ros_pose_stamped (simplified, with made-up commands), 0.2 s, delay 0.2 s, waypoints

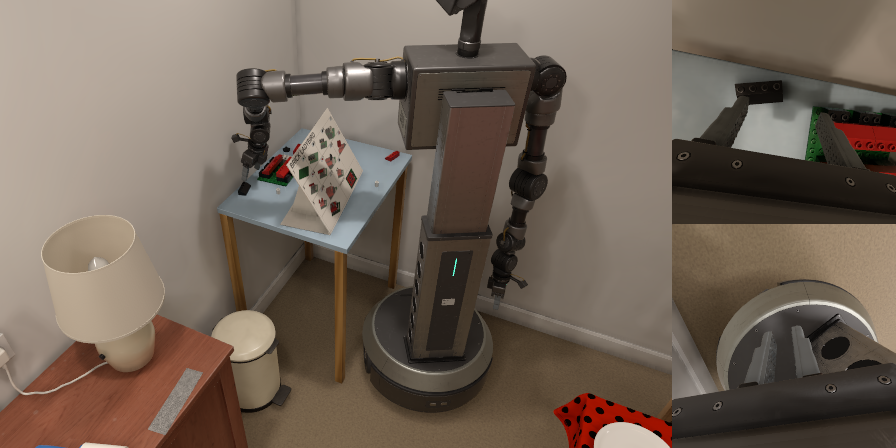R -71 -235 451, -16 0 -99, -89 43 15, 20. L 288 703 872, 16 26 -95, 86 -51 0, 77. Base. Camera -1472 482 2042, 77 -5 -63, -6 -100 0
right_pose: {position: {x: -0.0710, y: -0.2347, z: 0.4508}, orientation: {x: 0.530, y: -0.844, z: -0.043, w: 0.069}}
right_gripper: {position: 0.0196}
left_pose: {position: {x: 0.2880, y: 0.7028, z: 0.8722}, orientation: {x: -0.859, y: -0.488, z: -0.135, w: 0.077}}
left_gripper: {position: 0.0773}
base: {forward: 0.0000, left: 0.0000, turn_left: 0.000}

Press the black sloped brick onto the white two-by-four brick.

right_pose: {position: {x: -0.0715, y: -0.2345, z: 0.4508}, orientation: {x: 0.529, y: -0.844, z: -0.046, w: 0.075}}
left_pose: {position: {x: 0.2650, y: 0.7310, z: 0.8647}, orientation: {x: -0.775, y: -0.603, z: -0.149, w: 0.119}}
